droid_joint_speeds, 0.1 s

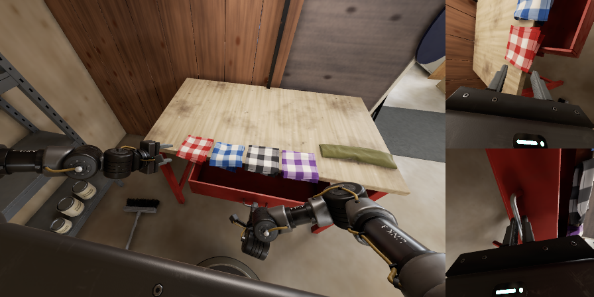R joints 52 8 -120 100 -48 -98 79, 421 -73 724, 82 -3 -58, 58 -1 82, 10. L joints 68 71 -107 129 -1 -40 5, 499 307 919, 73 -29 -62, -64 2 -77, 50. Torso joints 766. Base. Camera 127 15 1457, 63 12 -77, 18 -98 0

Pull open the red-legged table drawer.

[-0.17, 0.11, 0.21, 0.17, -0.02, -0.05, -0.24, 1.00, 0.00, 0.00, 0.00, 0.00, 0.00, 0.00, 0.00, 0.55, 0.000, 0.000, 0.000, 0.00]
